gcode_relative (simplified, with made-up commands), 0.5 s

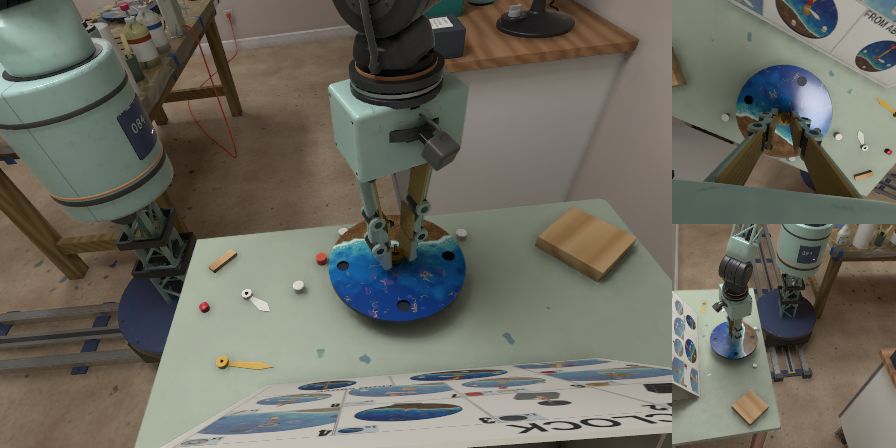R 684 -479 80, 0 0 -100, -95 -31 0, 25. Camera 631 -840 493, -5 71 -70, 99 -3 -11

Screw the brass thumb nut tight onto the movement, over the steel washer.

G91 G1 X0.1 Y0.7 Z-0.3 A0.0 B0.0 C-44.4 S0.0
